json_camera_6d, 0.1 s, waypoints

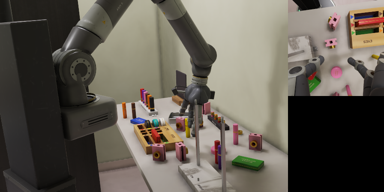R 191 121 1386, -11 96 25, -3 -26 97, 70, tips 0 -48 176, 30 123 158, 0 46 178, -30 124 157. Base. Camera 593, -8 -97 -24
{"arm": {"position": [0.191, 0.121, 1.386], "rotation": [-0.994, -0.097, -0.058, -0.031, -0.258, 0.966], "gripper": 0.070, "thumb": [0.000, -0.048, 0.176], "index": [0.030, 0.123, 0.158], "middle": [0.000, 0.046, 0.178], "ring": [-0.030, 0.124, 0.157]}, "base": [0.000, 0.000, 0.000]}

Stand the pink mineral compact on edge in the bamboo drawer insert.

{"arm": {"position": [0.237, 0.143, 1.405], "rotation": [-0.974, -0.108, -0.199, -0.167, -0.251, 0.954], "gripper": 0.071, "thumb": [0.000, -0.048, 0.176], "index": [0.030, 0.126, 0.156], "middle": [0.000, 0.046, 0.178], "ring": [-0.030, 0.124, 0.157]}, "base": [0.000, 0.000, 0.000]}
